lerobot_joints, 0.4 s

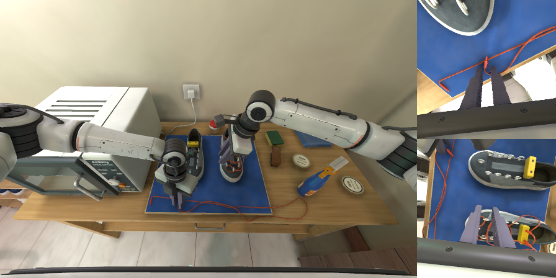R joints 70 33 -78 103 76 -78 -22, 459 -52 150, 8 28 -96, 100 -2 8, 22. L joints 82 26 -114 106 -95 73 57, 328 114 40, -19 9 -98, -41 -91 0, 17. Torso joints 362. Base. Head 0 49. Camera 148 0 609, 66 0 -75, 0 -100 0
{"right_j1.pos": 70.3, "right_j2.pos": 33.0, "right_j3.pos": -77.9, "right_j4.pos": 103.0, "right_j5.pos": 76.0, "right_j6.pos": -77.7, "right_j7.pos": -22.2, "right_grip.pos": 17, "left_j1.pos": 82.1, "left_j2.pos": 25.9, "left_j3.pos": -113.8, "left_j4.pos": 105.9, "left_j5.pos": -94.6, "left_j6.pos": 72.7, "left_j7.pos": 56.7, "left_grip.pos": 13, "t1.pos": 362.3, "forward.pos": 0.0, "left.pos": 0.0, "turn_left.pos": 0.0, "pan.pos": 0.1, "tilt.pos": 48.7}

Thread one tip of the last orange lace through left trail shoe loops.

{"right_j1.pos": 70.2, "right_j2.pos": 33.2, "right_j3.pos": -77.9, "right_j4.pos": 103.1, "right_j5.pos": 76.1, "right_j6.pos": -77.7, "right_j7.pos": -22.3, "right_grip.pos": 17, "left_j1.pos": 81.3, "left_j2.pos": 25.7, "left_j3.pos": -114.3, "left_j4.pos": 105.3, "left_j5.pos": -95.5, "left_j6.pos": 72.0, "left_j7.pos": 56.5, "left_grip.pos": 13, "t1.pos": 362.3, "forward.pos": -0.2, "left.pos": 0.0, "turn_left.pos": 0.0, "pan.pos": 0.0, "tilt.pos": 48.6}
